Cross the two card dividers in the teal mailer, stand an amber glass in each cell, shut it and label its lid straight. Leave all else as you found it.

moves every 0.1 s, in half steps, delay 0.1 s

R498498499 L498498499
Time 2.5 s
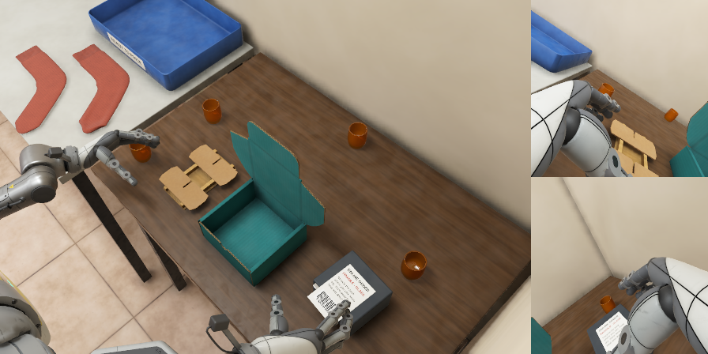C555 R507711326525550583597493476103t509490633i525612635m507613635r489613631e435706213 L412732426589538474471502404104t509510633i525388635m507387635r489387631e290718361

B500503494
B501512479
R497498500 B503522462
B504527452
B504527453
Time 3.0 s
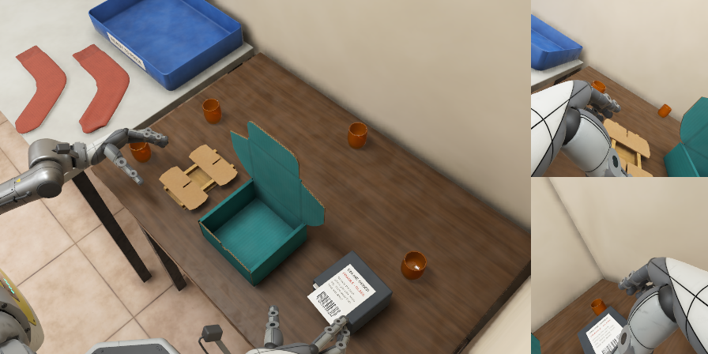C555 R504711319531550581595493468103t509490633i525612635m507613635r489613631e427706212 L417732426586538467463503407104t509510633i525388635m507387635r489387631e291718369

B502521465
B501510483
hold
hold
hold
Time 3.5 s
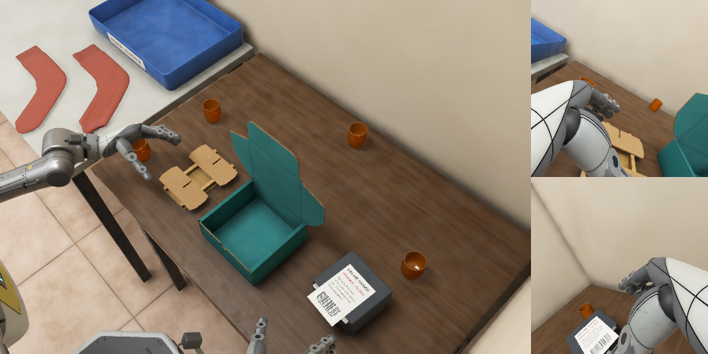C555 R500711314538550578591493460103t509490633i525612635m507613635r489613631e411706213 L423732428583538459455502411104t509510633i525388635m507387635r489387631e292718384

hold
hold
hold
hold
hold
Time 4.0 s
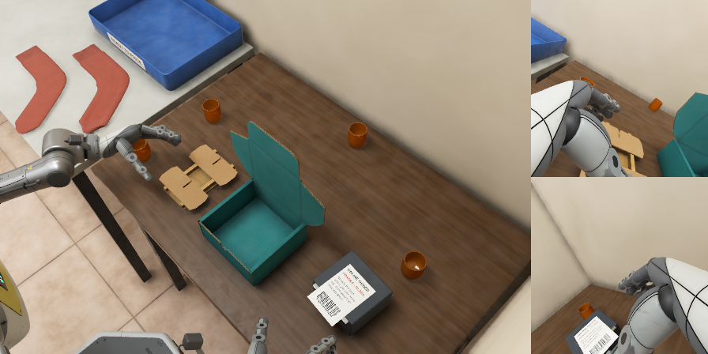C555 R500711314538550578591493460103t509490633i525612635m507613635r489613631e411706213 L423732428583538459455502411104t509510633i525388635m507387635r489387631e292718383

hold
Lr500507501
Lr499535497
Li501500500r499564471
Lr500557450
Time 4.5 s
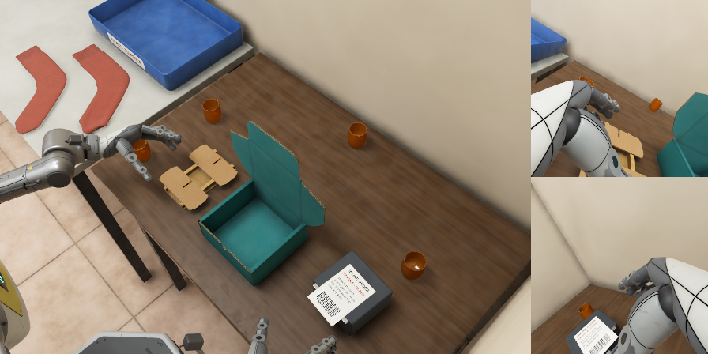C555 R500711314538550578591493460103t509490633i525612635m507613635r489613631e411706213 L423732428583538459455502411104t509510633i525388635m507387635r488414630e292718383

Lr500528448
Lr500505471
Lr501500490
Lr501500497
hold
Rr500493501
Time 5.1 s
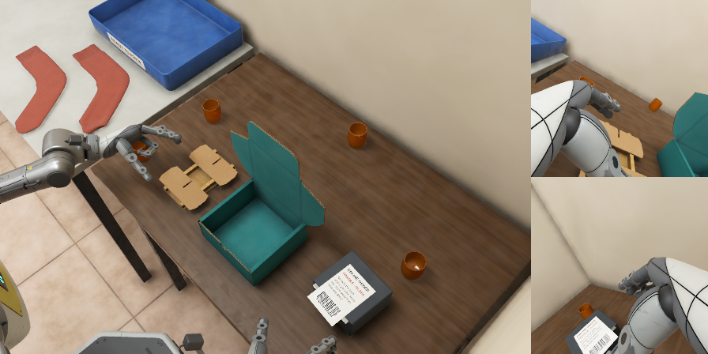C555 R500711314538550578591493460103t509490633i525612635m507613635r489613631e411706213 L423732428583538459455502411104t509510633i526388635m507387635r489457572e292718383

Rr499465497
Ri501500500r500436470
Rr500443450
Rr503473448
Rr501495471
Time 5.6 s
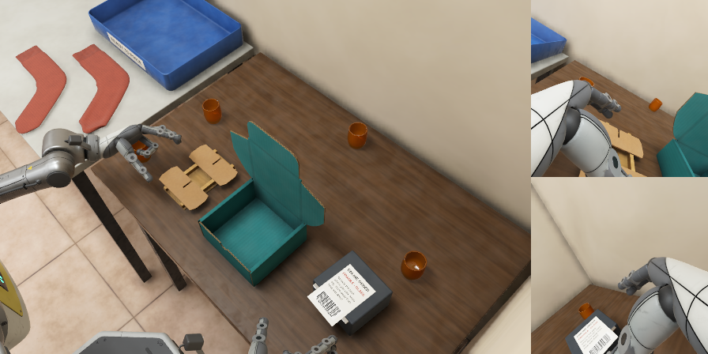C555 R500711314538550578591493460103t509490633i526612635m507613635r489544591e411706213 L423732428583538459455502411104t509510633i526388635m507387635r489457572e292718383

hold
Rr500500497
R490500517500496500500t501505501i500496501m500497500 L499500497502502504500t501495501i500504501m500503500
R473502556499486497500t501508501i500493501m500493500 L502500497508504510500t501492501i500507501m500507500
R461504586498478496500t502510500i500491500m500491500e533524530 L504500498511504516500t502490500i500509500m500509500
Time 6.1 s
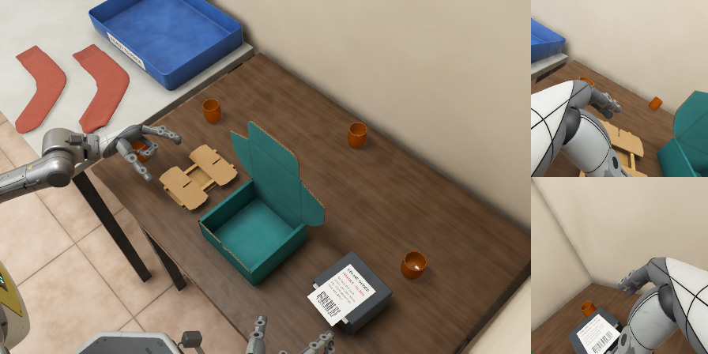C555 R499711317536550579592492463100t509493634i526609636m507611635r489543572e412707214 L423732427582540459454503411101t509507634i526391636m506389635r489457572e292718384

R458506596498474496500t502510500i500491499m500490500e545524534 L505502496512504519500t502490500i500510500m500510500
R458506596498472496500t502510500i500491499m500490500e544524539 L506500494513506517500t502490500i500510500m500510500
R456506595499474497500t502510500i500490500m500489500e546524544 L506500494513506517500t501496500i500504500m500505500
R453504596498474499500t502510500i500490500m500489500 L505500496515506518500t501497500i500503500m500505500
R455504597497472498500t502510500i500489500m500489500 L506500494515506518500i500499500m500501500
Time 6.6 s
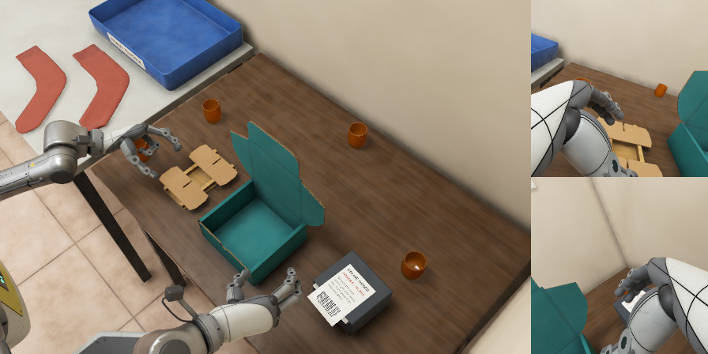C555 R487713343519551584598488485067t512510634i526593635m506594635r489543572e421714225 L424734426572558462450505414074t511493634i526404636m506403635r489457572e295718387

R455506597496470500500t502510500i500489500m500490500e561518554 L506500494513506517500t500491500i500503500m500504500r500499498
R454504594492468505500t502509500i500489500m500490500e579510555 L506500494513506517500t500499500i500501500m500502500r500500499
R456502591487466511500t501507500i500495500m500495500e599502560 L505502491512506519500t500497500m500502500
R457502586480464518500t500502500i500496500m500495500e622490570 L507502493512506519500t499503500i500501500r500500501
R461502572473462526500t500502500e633476574 L506500494513506517500
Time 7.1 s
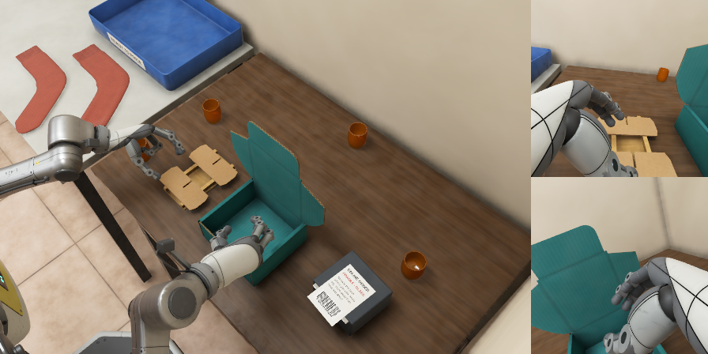C555 R473714370493557582599493514039t514523634i526578635m506580635r489543572e439719241 L426735425558574466444506417067t512489634i526405636m506407635r489457571e300719392

R466500552468464530500t500503499i500497499m500497499r500500499e630462570 L506500494513506517500
R473498533464468532500t500499500i500499500m500499500r500500499e622450565 L507500493515506518500
R479498520463470534500t500501500 L505500491515506518500
R483496513463472534500t500505499i500498500m500497499r500500499 L505502491513506517500
R485498509461472533500t500499500i500501500m501500500r500500501 L507502493512506519500
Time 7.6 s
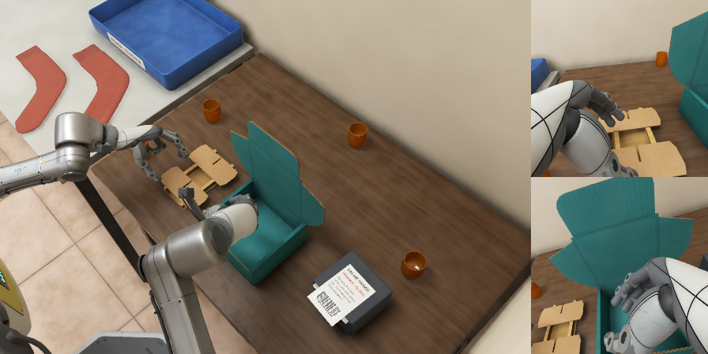C555 R465716380457569557589525538036t514524634i526576635m506577635r489543571e471709259 L427736424544585473439507421069t512491634i526406636m506407635r489456571e305719398

R486498508463472534500t500499500r500500501 L507502493512506519500
R484498507465472535500t500498501m500502501 L506502494513506517500
R482498506469470535500 L507502493513506517500
R481498505475466537500 L507502493513506517500
R481494505491464534500 L505502491512506519500
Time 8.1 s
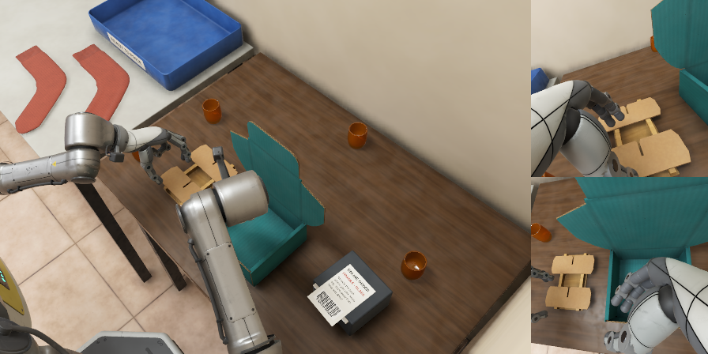C555 R458716381422560516560566545036t514525634i526577635m507577635r489543571e488696275 L428738423526595483434505425069t512491634i526406636m506407635r489456571e313718404

R480492502514466527500 L507502493512506519500
R482490498531470522500 L507502493513506517500
R485490493544474513500 L505502491515506518500
R490490494550478507500 L505504491515506518500
R493490496551482501500 L507504493513506517500
